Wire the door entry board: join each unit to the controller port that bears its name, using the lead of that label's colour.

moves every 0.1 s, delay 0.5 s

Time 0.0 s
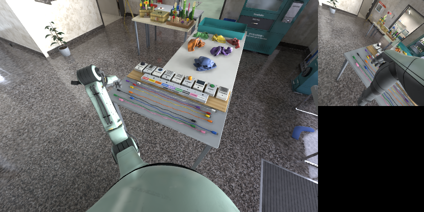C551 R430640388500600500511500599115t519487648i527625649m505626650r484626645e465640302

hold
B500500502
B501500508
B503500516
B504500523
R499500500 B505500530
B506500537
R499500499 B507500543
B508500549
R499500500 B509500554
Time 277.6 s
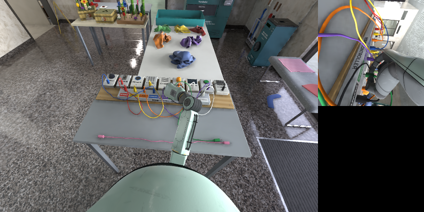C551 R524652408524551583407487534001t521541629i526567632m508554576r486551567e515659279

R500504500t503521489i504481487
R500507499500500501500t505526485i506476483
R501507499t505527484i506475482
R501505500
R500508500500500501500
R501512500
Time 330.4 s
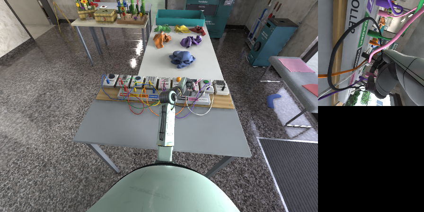C551 R558647403592534517483498598000t522541628i526567631m508554575r486552567e505658285

Rt503516492i500485491
Rt502511495i500489494r500501499
Rt502508497i500491496
hold
hold
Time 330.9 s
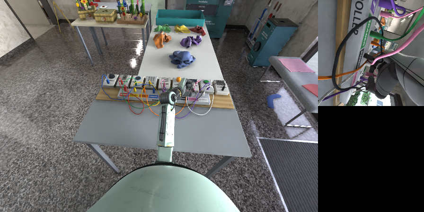C551 R558648403592535517483498598000t521541629i527567631m508554575r486551567e505658285

Rt502509496i501491495
hold
R500501500
Re500496498
Re500492496
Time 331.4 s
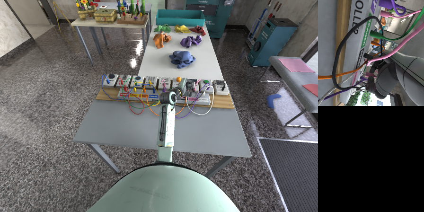C551 R558648403592535517482498598001t521541629i525567632m508554575r486552567e505658285

Re500489495
Re500488495
R500500499e500489495
Re500493497
R500500500
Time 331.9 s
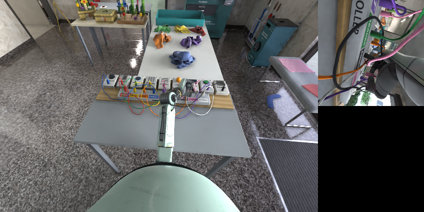C551 R558650403592535517483498598001t521541629i525567632m508554575r486552567e505658284

hold
hold
hold
R501501500504500501500
R501502500508500503500
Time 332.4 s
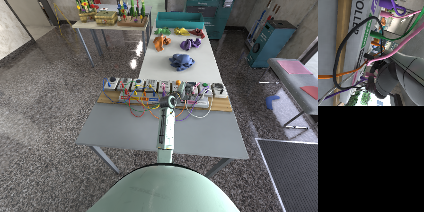C551 R558655403592534517482498598001t521541629i525567632m508554575r486552567e505659282

R501503499509500503500t502510496i501490495m500500501r500499501
R501503499508500503500t502512495i502489494
R501505500505500502500t502510496i502490495
R501505500t502512495i502489494
R500505500t502510496i501490495m500500499
R500504500t502512495i502489494
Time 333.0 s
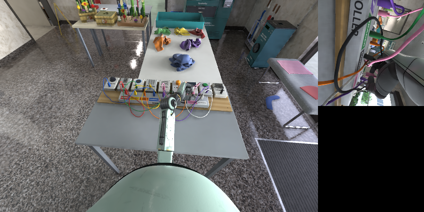C551 R558656403591536520483488598001t521541629i524567632m508554575r486552567e505660280

Rt502510496i502490495
R501502500t502512495i502489494
Rt503513494i503487492
Rt503515493i503486491m500500501
Rt503516492i502484490
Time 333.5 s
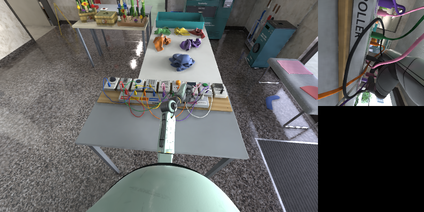C551 R558658403590537522483483597001t521541629i524567632m508554575r486551567e505660278

R500502499t503517491i500483489
hold
hold
Rt503516492i502484490
hold
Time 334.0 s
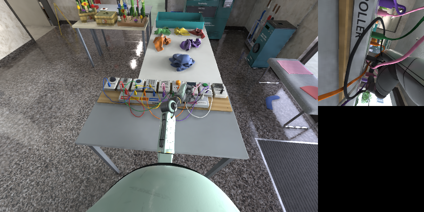C551 R558658403590537522483483597000t521542629i528567632m508554576r486551567e505660278

Rt503517491i502483489
Rt503517491
hold
hold
hold
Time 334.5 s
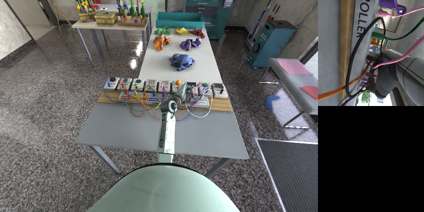C551 R558659403590537522483483597000t521542629i527567632m508554576r486551567e505660278

hold
R500505499t504520489i502480487
R500508499501500500500t505525485i504476483
R500508499t505526485i504475482
R501507499t506526484
R501508500501499500500
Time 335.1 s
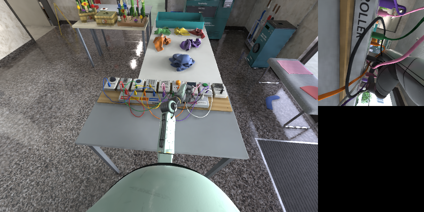C551 R558659403590537522483483597000t521542629i526567632m508554576r486551567e505660278

R501512500
R501515499501500500500
R501517499
R502517500500500500500
hold
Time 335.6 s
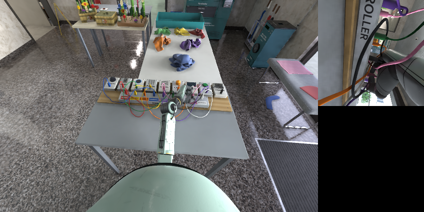C551 R558660403590537523483481597000t520542629i524567632m508554576r486551567e505661277

R502513499
hold
hold
R501506500
R501500500500500500500t508525485
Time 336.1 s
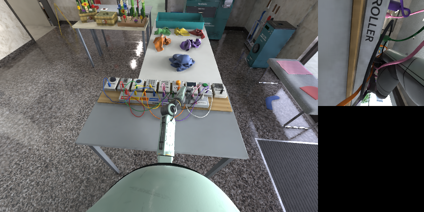C551 R558662404590536524483478596000t518543628i524568632m508554576r486551567e505661277

R501499500t506518490i504481487m500499503r500499502
Rt505505497i501496495m500500507r500499506
Rt503495500i499507498m500497510r501496509
Rt503494501i499509499m500499509r500498509
Rt503494501i499509500m499500507r500499506
R500500500t501497500i499506500
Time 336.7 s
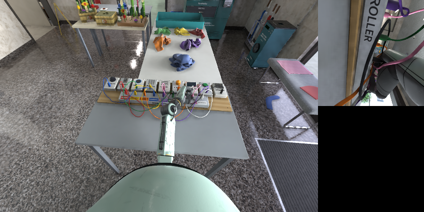C551 R558662403590537524483478596000t519542628i525568632m508554577r486551568e505661276

Ri499503500
Rt499501500
Rt500504499i501496499m500500498r500500499
Rt501509497i502491497m501499496r500500497
Rt501512495i502488495r500500496
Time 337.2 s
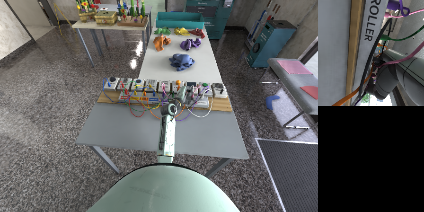C551 R558662403590537524483478596010t523536629i524578630m508552589r487548579e505661276

Rm500500496r500500496
Rt500506498i500496499m500500496r500500497
Rt500504498i500497499m500500496r500500497
R499499501500500501500t500501500i500500501m500500496r500501497
R498499500499500503500t500499501i500502502m500500496r500501497
R496497499498500507500m500501500r500501500
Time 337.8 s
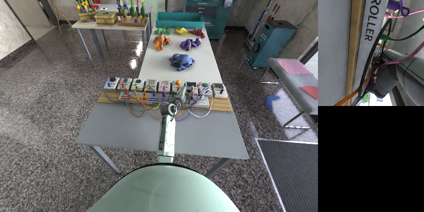C551 R558662403590537524483478596001t523541627i525572628m508552586r487548576e505661276

R494496498497500512500t500497501i499502501m500500508r500499507
R493494498496500514500t500495501i499503501m500500508r500499507
R494494498497500513500t500496500m500500507r500499506
Ri500502500r500500503
R499499500499500502500
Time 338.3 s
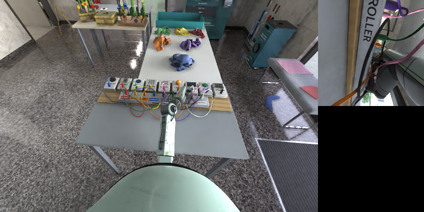C551 R557662403589540524484479596002t522541628i524573630m508552579r486549571e505661276

hold
hold
R499496500
R494479498500500502500
R488461497499500503500
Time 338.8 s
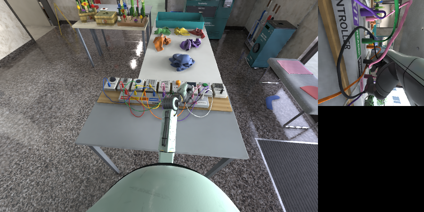C551 R554660402579557521488481597008t522537628i524576631m508552589r487548580e506660280

R486453496499500504500
R487456497499500504500
R493473498
R498490499
R500498500
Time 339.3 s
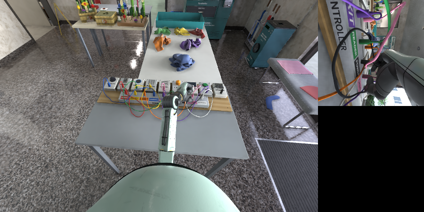C551 R552654401578559521488481597009t522537628i524577631m508552589r487548580e506658283

hold
hold
hold
hold
R501492491500500503500
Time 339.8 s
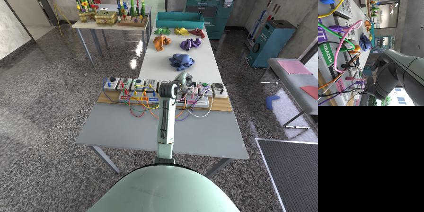C551 R548638400576562521488481598009t522537628i524577631m508552589r487548580e505656289

R505484480502500506500
R514486467504499511500
R523493456505498515500
R528498452505498517500
R528502452505498517500
R527505456505499516500
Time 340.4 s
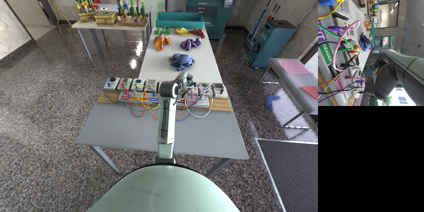C551 R548635396573565522489480597009t522536628i524577631m508552589r487548580e506656288

R525506459504499515500
R524506461504499514500
R524506462504499513500
R524506462504499513500
R524506463504499513500
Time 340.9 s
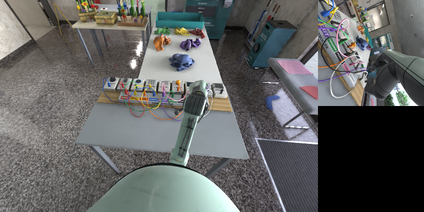C551 R561635371550581532493467594009t522536628i524577631m508552589r487548580e515661273

R523506464504498513500
R523508464503498513500
R524508464503499513500
R520506469503499512500
R514504477502499508500
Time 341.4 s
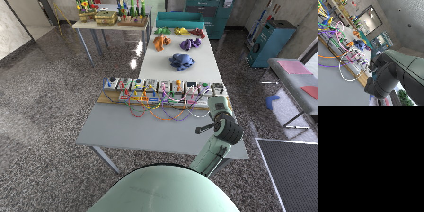C551 R573638350527587541500458591009t522536628i524577631m508552589r487548580e520664260

R509503487501500505500
R504502495
R501501499
hold
R500500500
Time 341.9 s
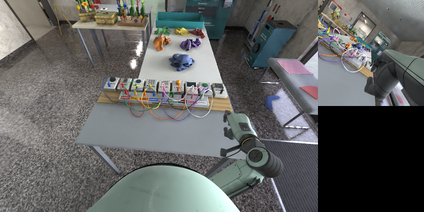C551 R583642333506588547507452588009t522536628i524577631m508552589r487548580e524664253

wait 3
R495491505
R488482511499500500500
R477481521497500500500
R467484530495500499500
R462488535495500499500
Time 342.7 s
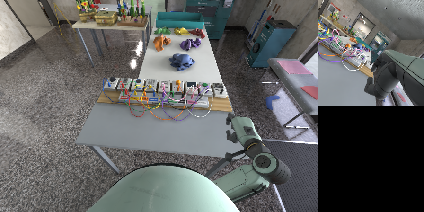C551 R584642331504588547508452588009t522536628i524577631m508552589r487548580e525664252

R461492536495500499500
R461494535495500499500
R462496534495500499500
R462497535495500499500
R461497536495500499500
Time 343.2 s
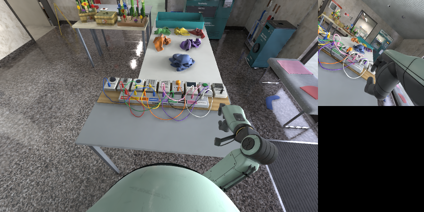C551 R570634344505591541508458591009t522536628i524577631m508552589r487548580e527662261

R461497535495500499500
R462498535495500499500
R462498535496500499500
R461497535496500499500
R461498535495500499500
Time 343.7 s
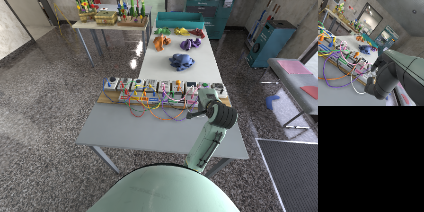C551 R548632364508595531508468595009t522536628i524577631m508552589r487548580e522659276

R462498535495500499500
R462497535495500499500
R462497535495500499500
R462498535496500499500
R461499535496500499500
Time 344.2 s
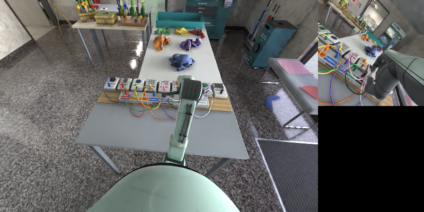C551 R527631383510597521508478597009t522536628i524577631m508552589r487548580e513652294

R461501536495500499500
R463504536495500500500
R464510534496500500500
R465517533496500499500
R469527529496500499500
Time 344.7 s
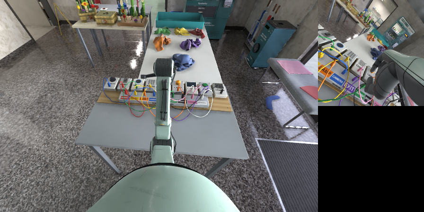C551 R505630402512599510508489599009t522536628i524577631m508552589r487548580e501642310

R475534524497500500500
R483539517
R491538510501500500500
R496530504
R500520501
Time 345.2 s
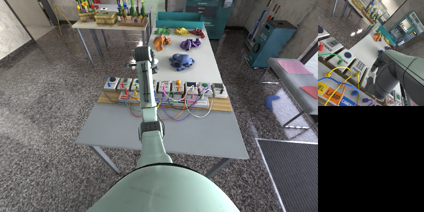C551 R486638420514599499509500600009t522536628i524577631m508552589r487548580e490630321

R501511500
R501505500
R501502500
hold
hold
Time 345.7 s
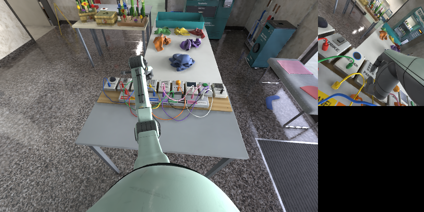C551 R480655426514599498509501600009t522536628i524577631m508552589r487548580e488631319

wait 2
R506504500
R512508499
R514506499
R513502499501501500500
R508500500
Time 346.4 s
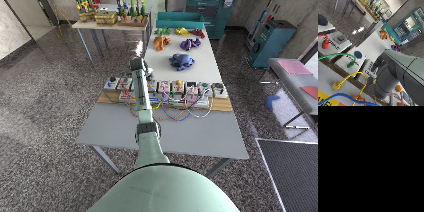C551 R480656426514599499509500600009t522536628i524577631m508552589r487548580e488632318

R503500500500500500500
hold
Rt500501500i500498500
Rt500505500i500495500
hold
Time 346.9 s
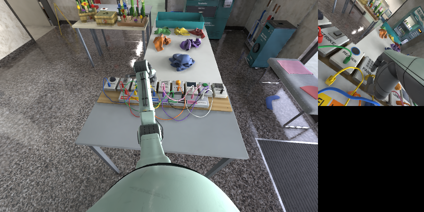C551 R486658425514599499509500600009t522536628i524577631m508552589r487548580e491634317

Rt500503500i501495500
Ri501495500
Ri501495500
Rt500503500i500495500
Rt500504500i500495500
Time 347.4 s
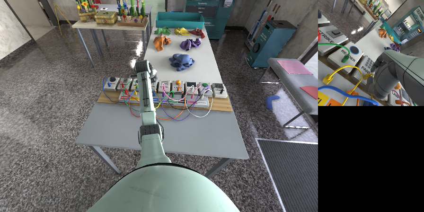C551 R486658425514599499509500600004t522539629i524573631m508552589r487548580e491634317

Rt500505500i500499500
Rt501502499i501498499
Rt501505497i501495497m500500498r500500498
Rm500500497r500500496
Rm500500496
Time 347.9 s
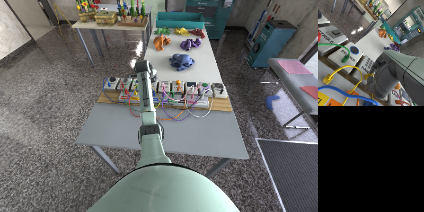C551 R486658426514599499509500600000t522540629i524567632m508552589r487548580e491634317

Ri501495498m500500496r500500497
Rt501505498i501494497m500500496r500501497
Rm500500496r500500497
Rt501506498i501494497m500500496r500501497
Ri501494497m500500497r500501497
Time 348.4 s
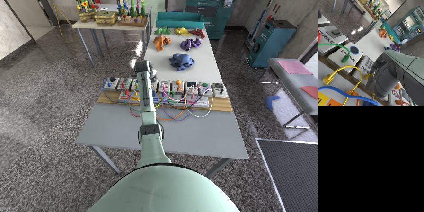C551 R486658425514599499509500600000t522542628i525566631m508552586r487548576e491634317

R500501499m500501497r500501497
R500502499t502507497i502492496m500501497r500501497
R500505499
R500509499t502508497i502491496r500501499
R500513499t502508496
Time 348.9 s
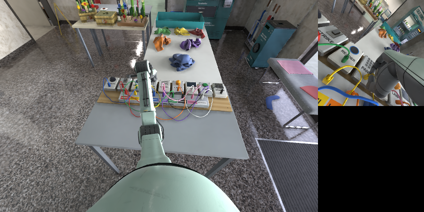C551 R486658425514599499509500600000t521544628i525565630m508552580r487550572e491634317

R500515499t502509496i500490495m500500501
R500518499i500489494r500500501
R500521499t503510496
R500521498t503511496
R500520498
